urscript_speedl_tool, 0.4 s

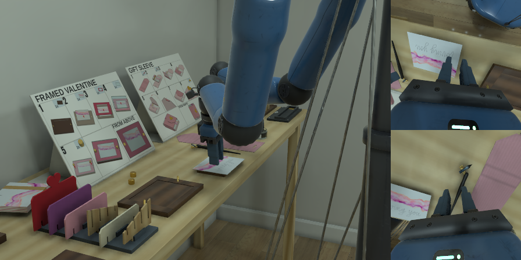R 45 516 1694, -18 98 4, -8 -5 100, 28. L 61 511 1453, 8 98 17, -42 19 -89, 23. Base. Camera 1371, 0 28 96, 100 0 0

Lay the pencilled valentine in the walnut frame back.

speedl(in_tool([-0.028, -0.051, -0.010, 0.08, 0.10, -1.18]), a=5) # right
rq_move(186) # right
speedl(in_tool([0.000, 0.000, 0.000, 0.00, 0.00, 0.00]), a=5) # left
rq_move(193) # left
set_base([0.000, 0.000, 0.000])
